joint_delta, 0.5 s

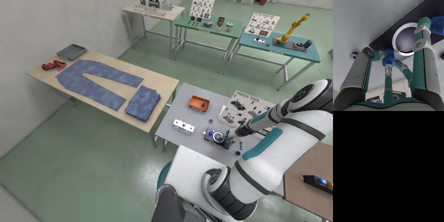R joints 18 43 123 1 14 -18, 445 -121 922, 0 0 -100, 100 -1 0, 26, tips 0 -21 146, 95 -31 143, 13 18 146, -13 17 146, -96 -31 142. Torso joints 860. Base. Camera 4 215 1791, 46 22 -86, 42 -91 0

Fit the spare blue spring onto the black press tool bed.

R500501499500499500502t500499500i498500501m501500500r500501500l500500500 B500500500
